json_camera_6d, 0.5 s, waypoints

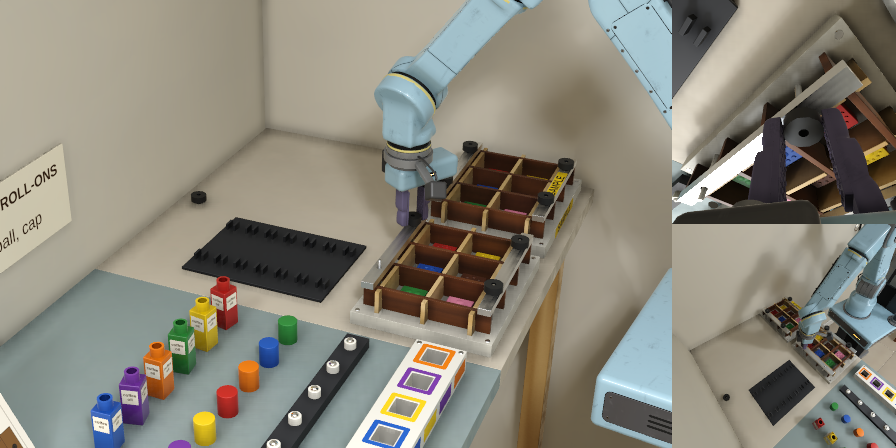R 102 -12 1636, -1 88 48, 83 -26 49, 25. Camera 855, 1 -88 -48
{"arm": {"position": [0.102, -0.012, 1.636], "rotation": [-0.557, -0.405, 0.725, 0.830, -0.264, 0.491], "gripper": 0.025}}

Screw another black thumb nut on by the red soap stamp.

{"arm": {"position": [0.102, -0.015, 1.649], "rotation": [0.560, -0.395, 0.728, 0.828, 0.276, -0.488], "gripper": 0.000}}
